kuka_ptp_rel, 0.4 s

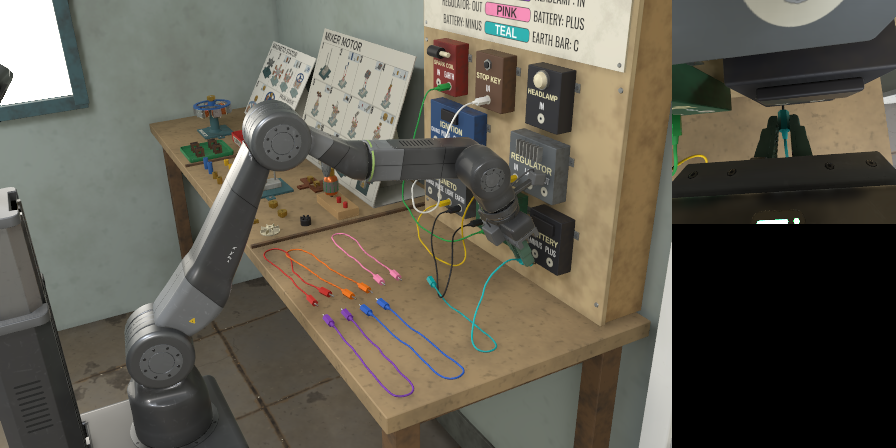R joints 8 42 56 5 56 -9, 749 -144 896, 46 1 -89, -1 -100 -2, 13. Torso joints 261. Base. Camera -46 -1096 1541, 36 83 -42, 91 -42 -6

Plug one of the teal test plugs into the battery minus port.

PTP_REL {A1 -0.22, A2 0.61, A3 -0.98, A4 -0.81, A5 1.09, A6 0.44}
GRIP(0.0)
